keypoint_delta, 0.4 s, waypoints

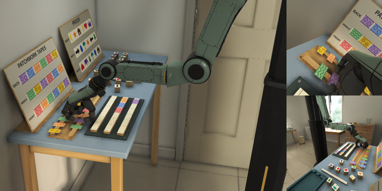R -244 756 1314, -1 100 0, -99 -1 11, 21, tips 22 28 129, 23 83 131, 8 53 84, -13 49 75. Base. Camera 1565, 1 43 90, 100 -3 0

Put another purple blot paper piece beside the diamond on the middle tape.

R528480509485501488499499506t500502500i500498500m500500500r500500500 B500500500
